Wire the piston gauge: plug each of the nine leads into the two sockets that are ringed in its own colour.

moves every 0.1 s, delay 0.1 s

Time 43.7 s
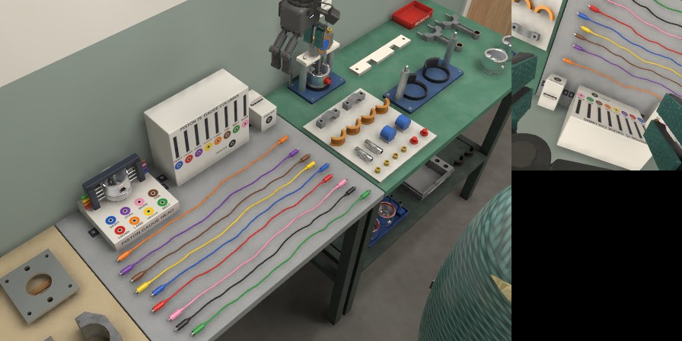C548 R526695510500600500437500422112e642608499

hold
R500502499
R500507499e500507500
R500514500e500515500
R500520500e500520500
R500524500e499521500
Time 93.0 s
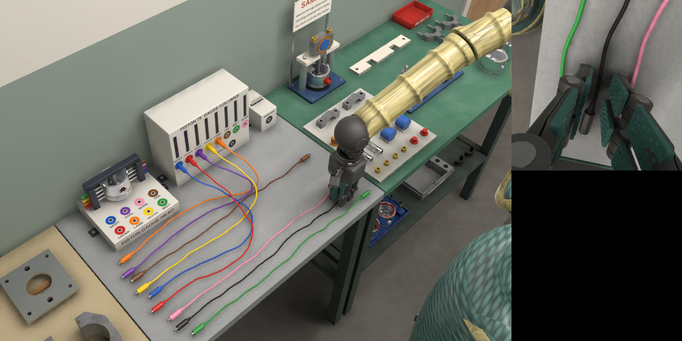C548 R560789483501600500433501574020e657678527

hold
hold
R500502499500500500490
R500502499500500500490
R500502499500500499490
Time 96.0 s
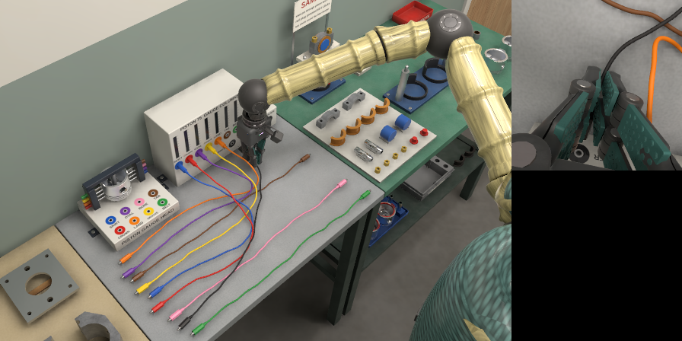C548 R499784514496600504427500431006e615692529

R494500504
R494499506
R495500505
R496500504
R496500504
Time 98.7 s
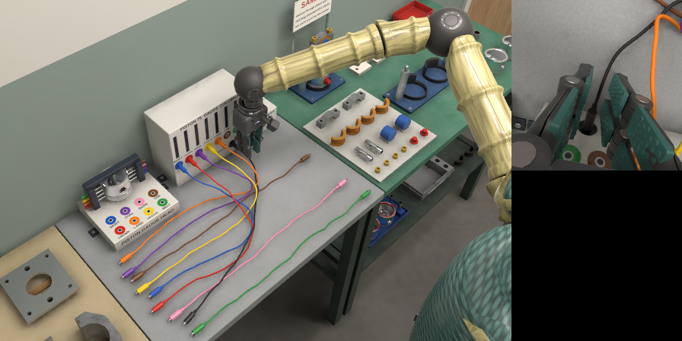C548 R500774517497600503420499440020e620687528

R534483495497547500500e530480498
R533489497498549500500e528482497
R532495497498549499500e526483496
R533500497498549499500e525486497
R534509497498548499500e525489498
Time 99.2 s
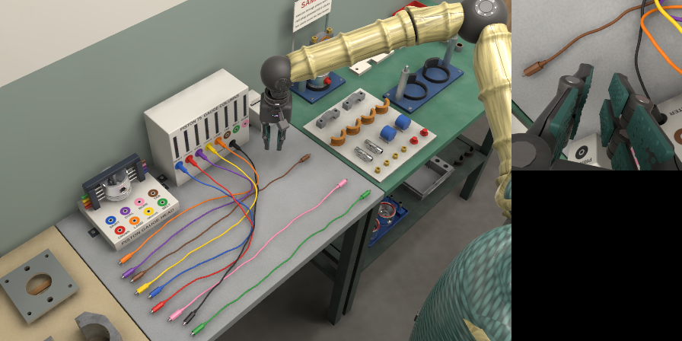C548 R518767515499600502403498525020e636677526

R534519498499545499500e522493499
R525526498499530499500e513500501
R514527498499514499500e503505503
R505518499500505499500e499505502
hold
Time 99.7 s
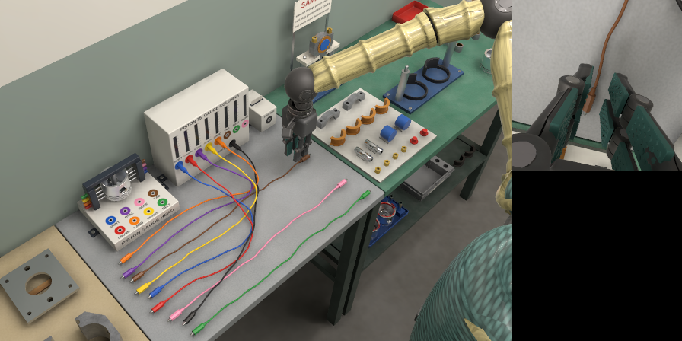C548 R531779513501600500432500573020e642677527

hold
hold
hold
hold
R499508501500501500500
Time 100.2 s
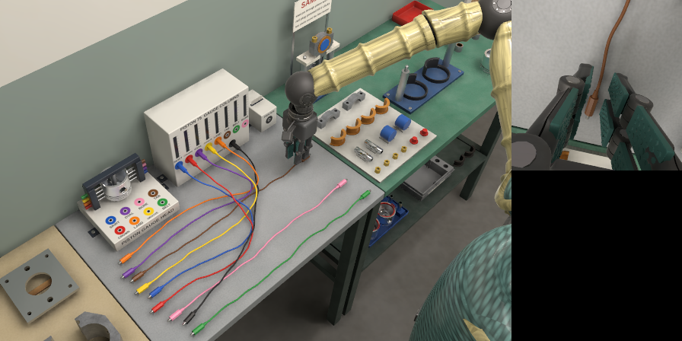C548 R531779513501600500432500573020e642677527

R497516502
R497518502500501500500
R499515501e495507504
R500513500e497507504
R500512500e497505502
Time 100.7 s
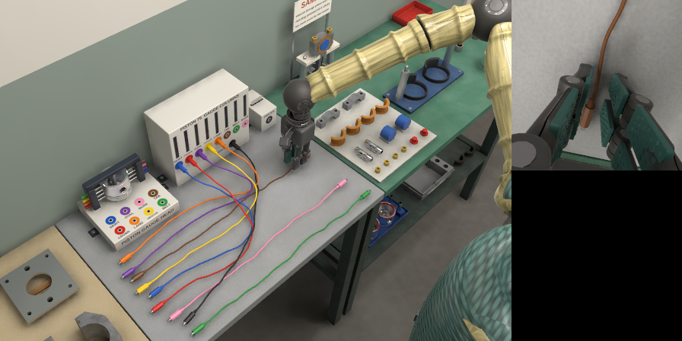C548 R530787514501600500433500575020e638680528

R500510499e497504501
R500506499
hold
hold
R500502500500500500480
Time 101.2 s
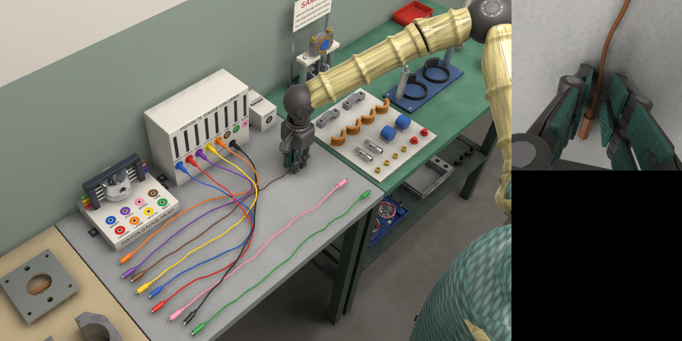C548 R530790514501600500433500574020e638681528

hold
hold
hold
hold
hold
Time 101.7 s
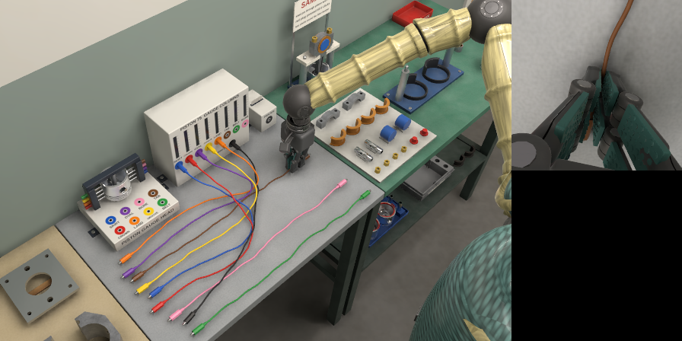C548 R530791514501600500433500574005e638681528

R498484499500497500500
R496465499500491500500e508490496
R492451496500475500500e508492497
R486448494500460500500e502494497
R479454493500453499500e492496497
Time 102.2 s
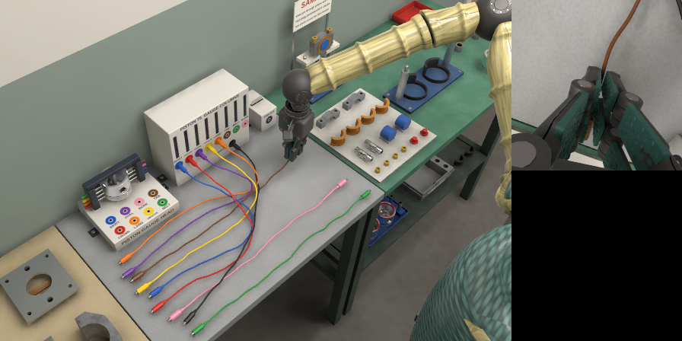C548 R526772513500600500411500546005e640677527

R473462492499450499500e483500498
R465473491500449500500e473505499
R459485491500450500500e464508498
R454505494500452500500e457516499
R454522498500456501500e456522500
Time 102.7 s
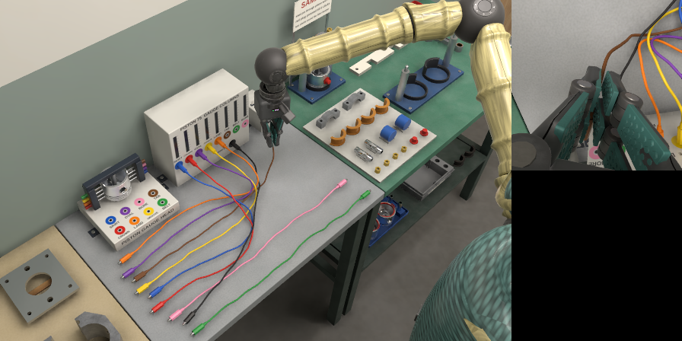C548 R507760510501600500411500455005e624681526

R465530503500471501500e466522501
R479529506500487501500e479518502
R491518504e491510502
Re498503501
hold
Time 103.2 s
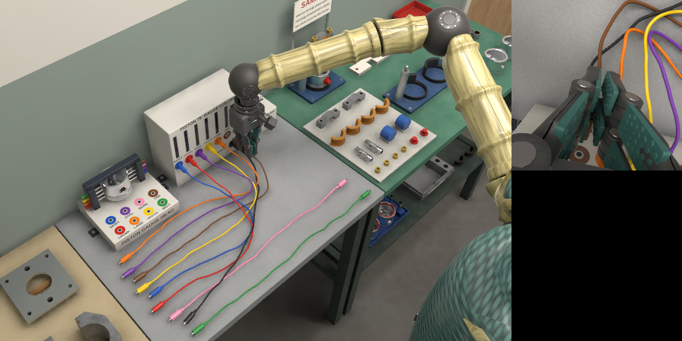C548 R496772511500600499426500432005e613688527

hold
hold
R497500501
R494500502
R493500504
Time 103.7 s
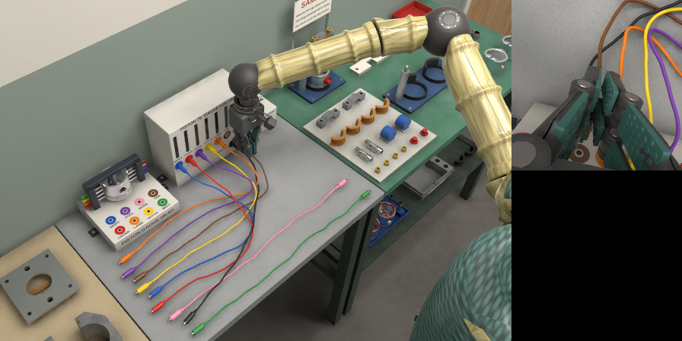C548 R495772512500600499426499433005e612688527

R494500506
R495500505
R495499504
R496499503
R496499503
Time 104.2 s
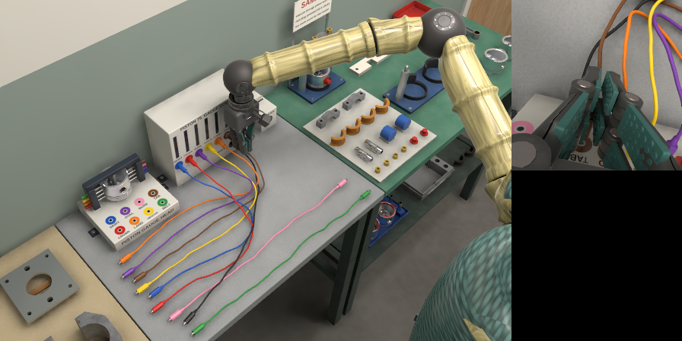C548 R492772515500600499426500433005e610689526

R496499504
R495499505
R495499505e498504501
R495499506
R496499505
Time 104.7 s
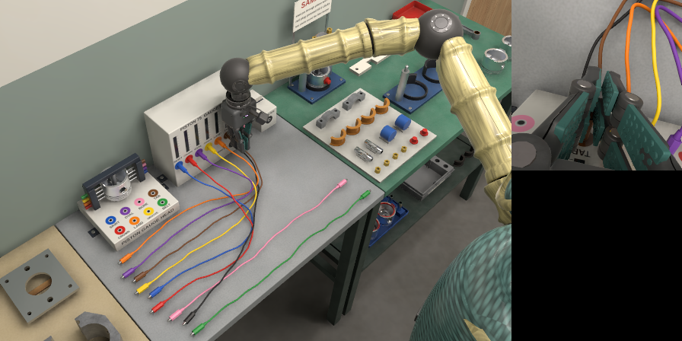C548 R491772516501600499426500433005e608690526

R496499504
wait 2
R498499502
R499499501501500501514
R500499500
R499499500501500501500
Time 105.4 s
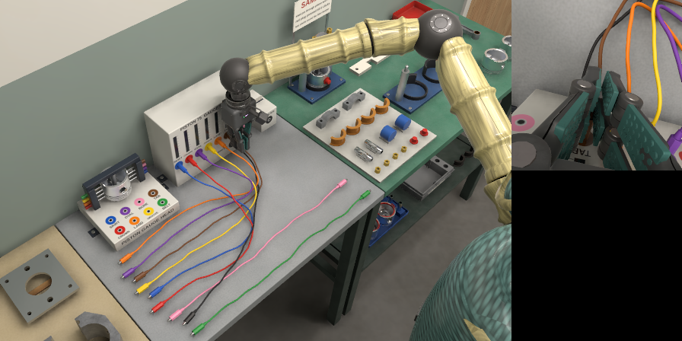C548 R491772516501600499426500433009e608690526

hold
hold
R502496499
R504491497
R512483492500501500500
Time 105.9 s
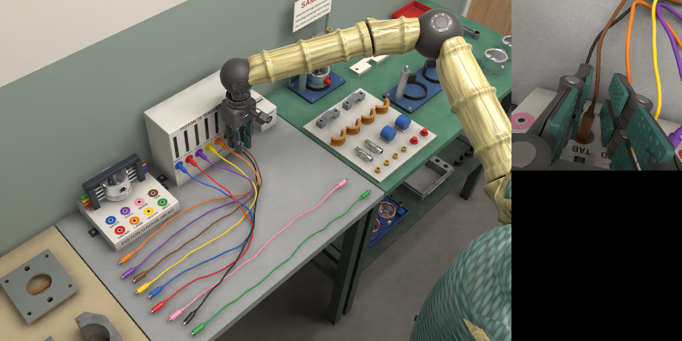C548 R491770516500600500426500433020e609689526

R522477487500505500500e522487502
R537477482500513500500e534484503
R548482478500521500500e544481503
R554487475500528500500e547481502
R556492474499533499500e548482500
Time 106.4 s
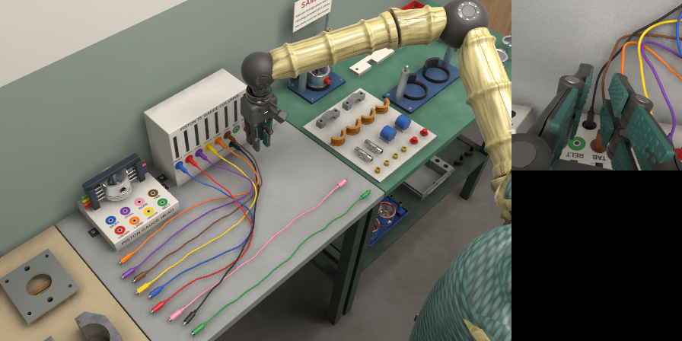C548 R509760507499600501412500452020e629679526

R557496474499537499500e548484498
R558500475499540499500e548487497
R558504476499541499500e547489497
R557507476500540499500e545492496
R556512476500538499500e543495496
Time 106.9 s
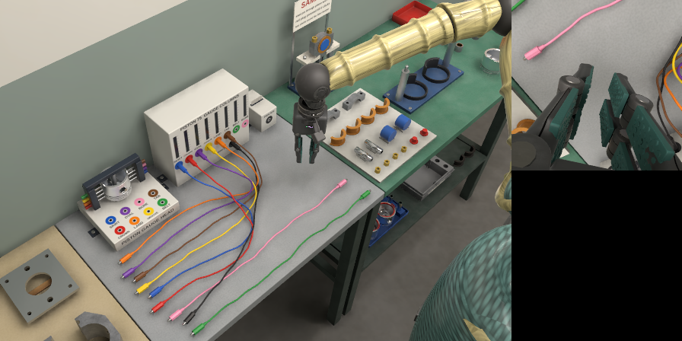C548 R541760493499600501402499522020e656672524

R555517476499535499500e541500497
R551525478499530499500e535505499
R545532481500524499500e527510501
R530534487500515499500e513511504
R516531493499507499500e501509505
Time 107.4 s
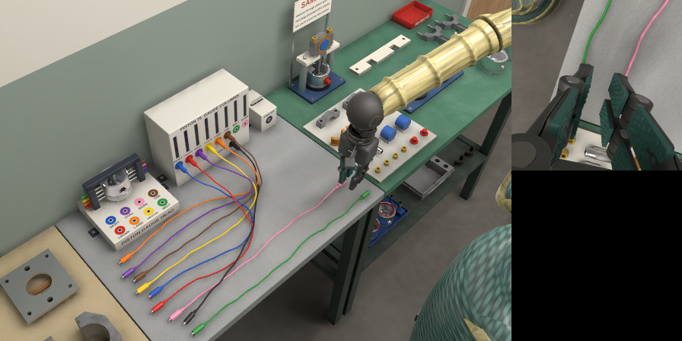C548 R567773481500600501429499570020e672676524

R506519497e497505503
Re498502501
hold
hold
R499509501500501500500
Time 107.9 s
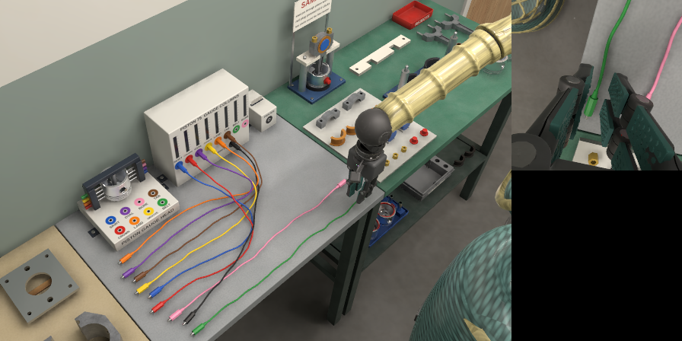C548 R570779479501600500431500573020e672677525

R498517502
R498518502500501500500
R499514501e494506504
R500513500e494506504
R499512500e494504503
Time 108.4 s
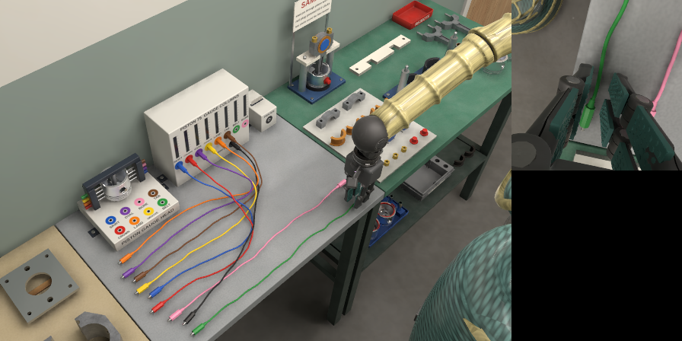C548 R569787480501600500433501574020e668679527

R499509500e495501501
R500506500e497502501
Re499502501
hold
R500502499501500499490
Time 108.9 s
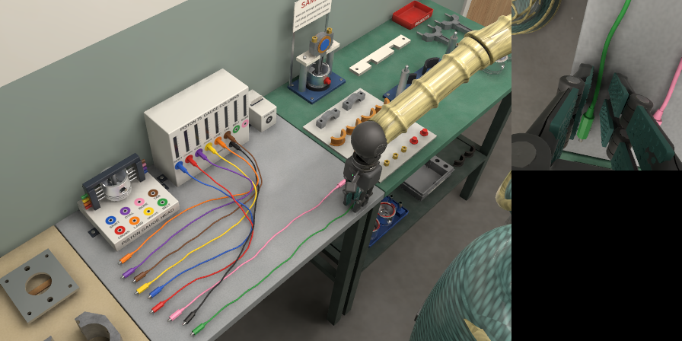C548 R569790480500600500433500574020e667680528

R500502499501500499490
R500503500500500500490
R500502500500501500495
R500502500501501500495
hold
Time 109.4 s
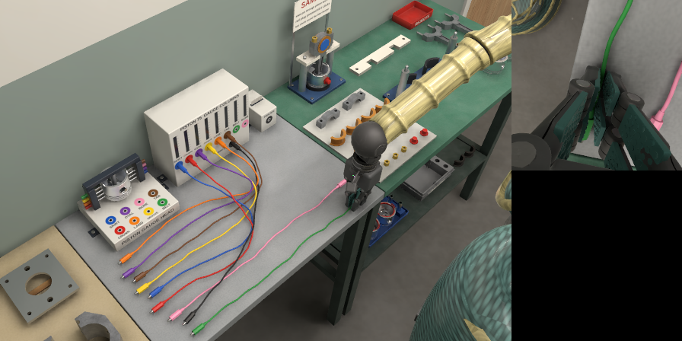C548 R569790480500600500433500574006e666680527

hold
hold
hold
hold
R498485501500498499500
R494468503500495499500e509491494
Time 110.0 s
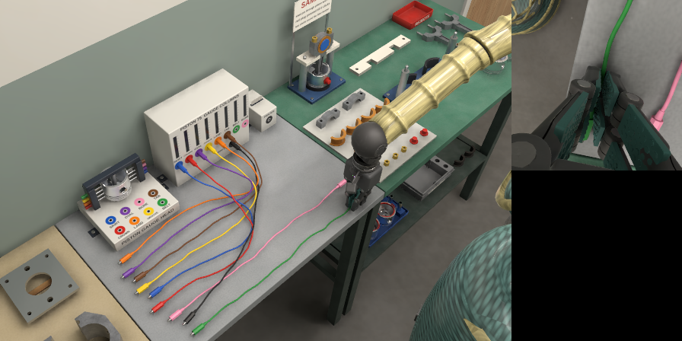C548 R569788480501600500432501573006e667679527

R484455506500487500500e506490494
R474451511500479500500e497489494
R463456517500472500500e485490496
R456464521500466500500e475494499
R451473524500462500500e466499502
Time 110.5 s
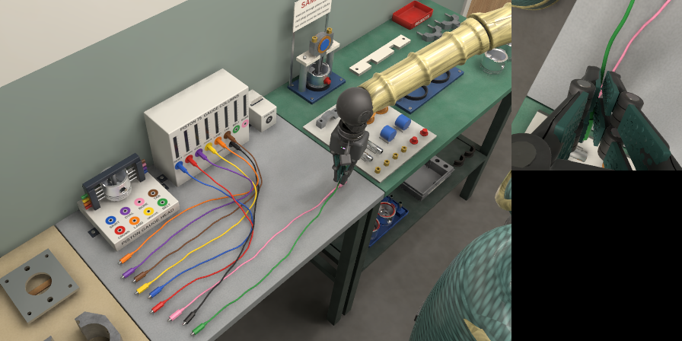C548 R553765488500600500408500538006e663674525

R448481525500460500500e461503504
R446488526500459500500e457506504
R445494527500459500500e456509504
R445501528500462501500e455513504
R446507529500465501500e455516504
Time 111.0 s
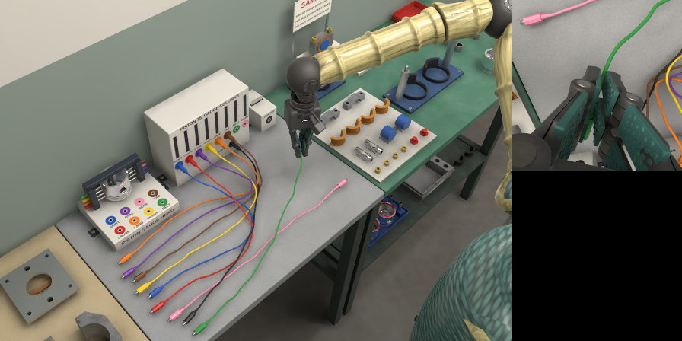C548 R525759503501600499406501465006e640678527

R448516528500470501500e456519503
R453522526501476501500e459521502
R466526521501485501500
R478525515501493501500
R490515508
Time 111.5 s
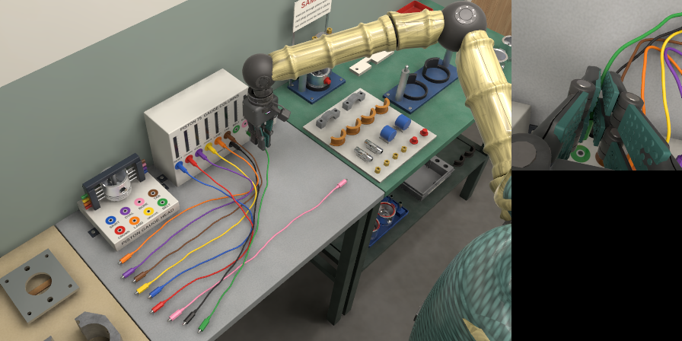C548 R503770516501600499426500432006e620687528

R497505502
hold
hold
R497500501500499501500
R494500503500498501500
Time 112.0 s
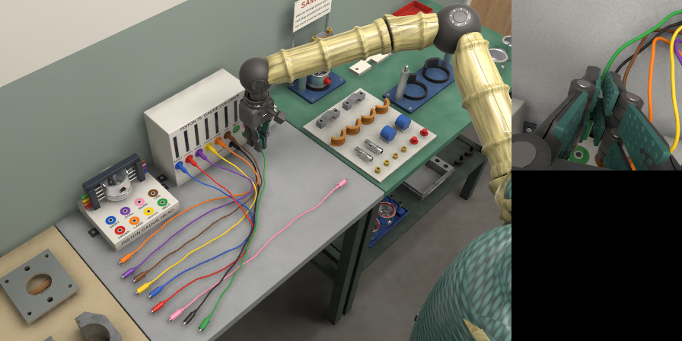C548 R502772517500600500427500432006e619688528

R493500504
R494500505
R495499505
R496499505
R496500504e497504501
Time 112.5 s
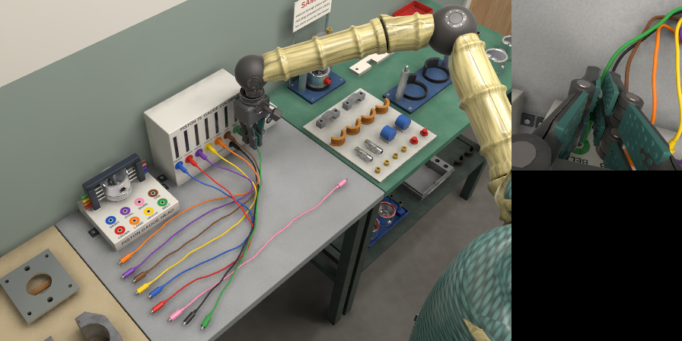C548 R499772520500600500428499431006e617689528

R496500503
R496499504
R495499505
R495499505
R494499506
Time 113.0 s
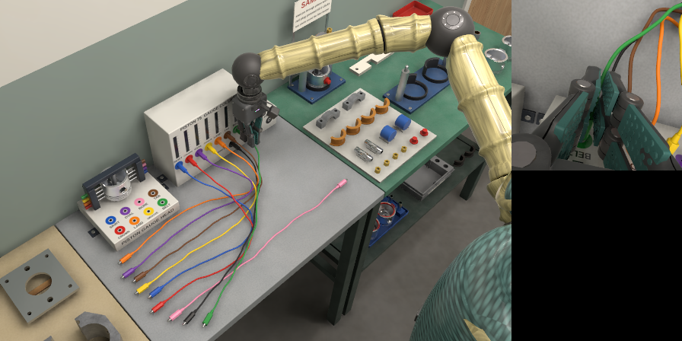C548 R498772522500600499428499431006e615690528

hold
hold
R498499502
R499499500501500501514
hold
R499499500
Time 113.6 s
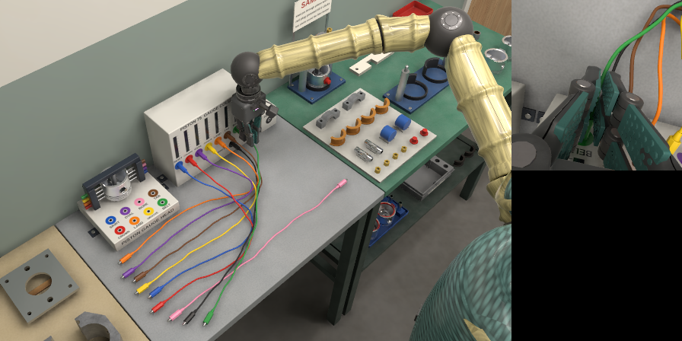C548 R497772522500600499428499431011e615689528

hold
R501499499
R502496498
R503491497
R509483493500502500500e510493500
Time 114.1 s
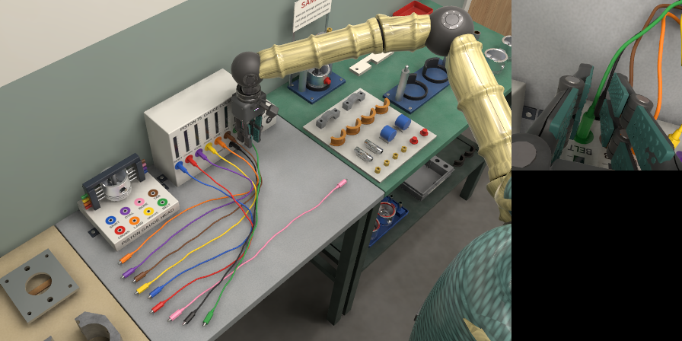C548 R498770522500600500428500431020e616688528

R518477487500506500500e519488500
R532476481500516500500e530482500
R544480476500527499500e539479499
R549487474500536499500e542480498
R549493473500542500500e542482497
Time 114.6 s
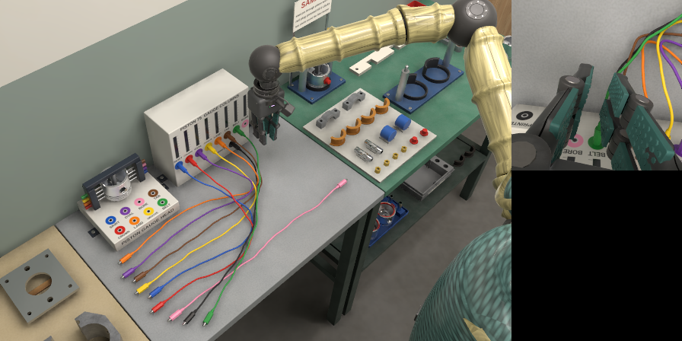C548 R514760512500600500410500456020e634679527

R547499474499544500500e540483495
R548504475499545499500e538485494
R548510476499546499500e535488494
R548516475500546499500e534490495
R545525476500540499500e528496497
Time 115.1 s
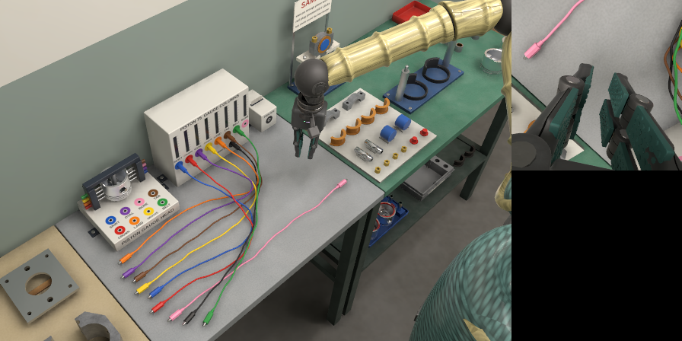C548 R540762498500600501408499539020e655671524

R539534479499533499500e521500499
R526536486499521499500e509504502
R513532493500510500500e499507504
R505521497
hold
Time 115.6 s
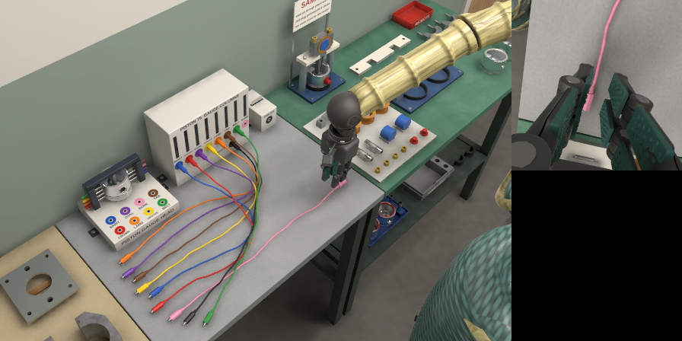C548 R555779489500600500433500574020e659673524

hold
hold
hold
hold
R499508501
R498516502500501500500
